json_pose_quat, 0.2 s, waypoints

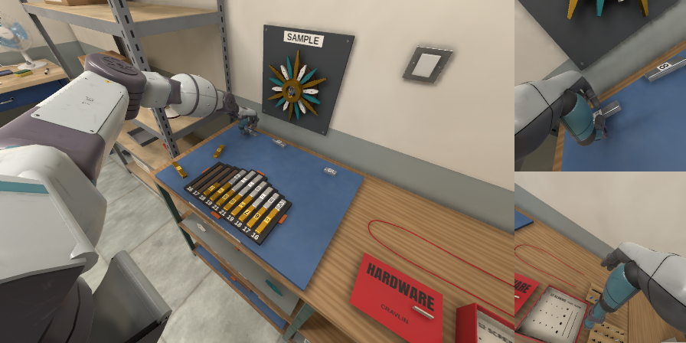R 556 -414 320, 0 0 -100, 100 0 0, 119, tips 21 -14 152, 30 130 154, 6 130 155. L 855 655 32, 12 0 -99, -99 2 -12, 9, tips 24 -37 134, 26 -79 135, 9 -54 92. Base. Head 39 44. Camera 168 51 619, 56 45 -70, 63 -78 0
{"right": {"position": [0.556, -0.414, 0.320], "rotation": [0.000, 0.707, 0.707, 0.000], "gripper": 0.119, "thumb": [0.021, -0.014, 0.152], "index": [0.030, 0.130, 0.154], "middle": [0.006, 0.130, 0.155]}, "left": {"position": [0.855, 0.655, 0.032], "rotation": [0.044, -0.699, 0.713, -0.044], "gripper": 0.009, "thumb": [0.024, -0.037, 0.134], "index": [0.026, -0.079, 0.135], "middle": [0.009, -0.054, 0.092]}, "base": [0.000, 0.000, 0.000], "head": [0.678, 0.774]}

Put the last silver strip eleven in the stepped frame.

{"left": {"position": [0.855, 0.655, 0.026], "rotation": [0.044, -0.699, 0.713, -0.045], "gripper": 0.002, "thumb": [0.024, -0.041, 0.133], "index": [0.026, -0.074, 0.135]}}
